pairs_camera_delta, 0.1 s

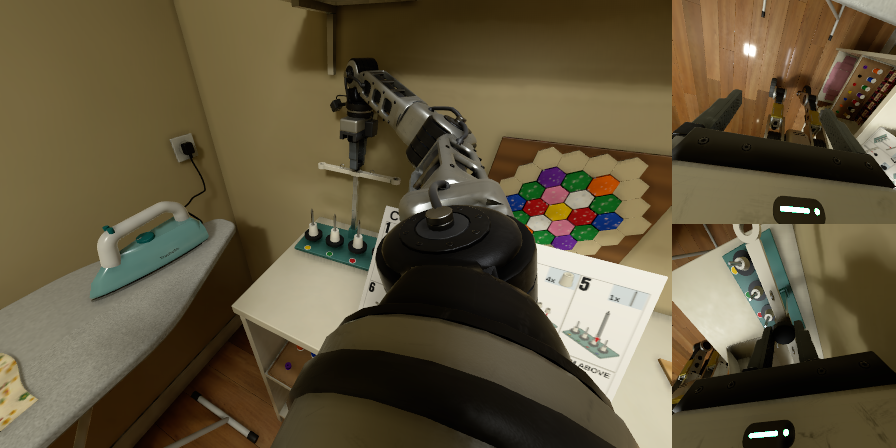R 58 -169 688, 0 82 58, 55 -48 68, 28. L -334 240 51, 0 81 58, 41 -53 74, 110. Base. Head -66 35. Camera 536, 0 -81 -58

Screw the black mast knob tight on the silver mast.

R: position x=+0 y=+0 z=-1 rotation rx=+0.0 ry=+4.5 rz=+3.2 grip=+15 | L: position x=+0 y=+0 z=+0 | base forward=+0 left=+0 turn_left=+0.0 | head pan=+0.1 tilt=+0.0
